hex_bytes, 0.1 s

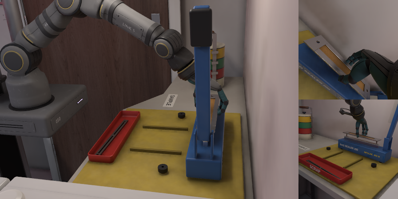R 144 369 785, 0 100 -1, 96 0 -27, 43, tips 12 12 104, 18 67 105, 3 67 105. Base. Camera 491, -3 39 92, 100 7 0

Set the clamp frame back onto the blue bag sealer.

8047F68188007FF7E6A82800800800800800800800800800800800800
